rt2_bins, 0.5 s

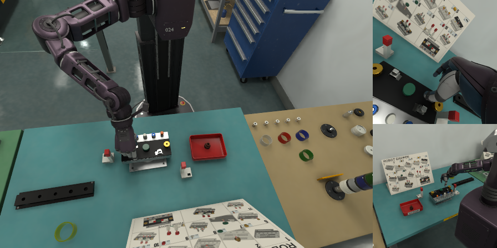R 550 -303 126, 3 11 -99, 97 -24 0, 26, tips 12 13 104, 13 66 106, 6 37 62, -8 34 56, -18 33 50. Base. Camera 831 -291 749, -45 28 -85, 37 92 10

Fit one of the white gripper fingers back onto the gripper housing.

0 185 199 110 180 116 140 172 128 128 128 128 128 128 128 128 128 128 128 128 128 128 128 128 128 128
